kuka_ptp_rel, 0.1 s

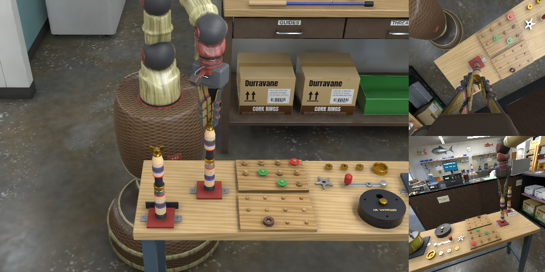R joints 0 5 19 80 0 75 -131, 600 -3 281, 1 0 -100, 76 65 1, 17. Torso joints 52. Base. Camera 1798 -462 1153, -76 28 -59, 34 94 0

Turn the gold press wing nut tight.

PTP_REL {A1 -0.02, A2 0.02, A3 -0.02, A4 -0.01, A5 -0.04, A6 -0.01, A7 12.03}
GRIP(8.3)
